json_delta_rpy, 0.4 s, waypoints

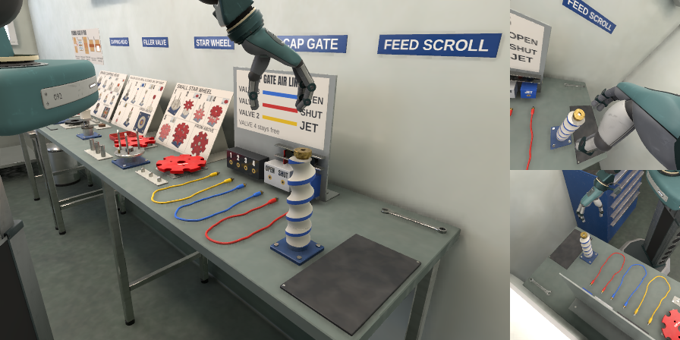R 491 98 1161, 1 17 -99, 100 -5 0, 70, tips 15 4 124, 24 89 125, 6 89 125. Camera 390 -533 1268, 9 93 -36, 100 -9 1

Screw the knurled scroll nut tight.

{"done": true}
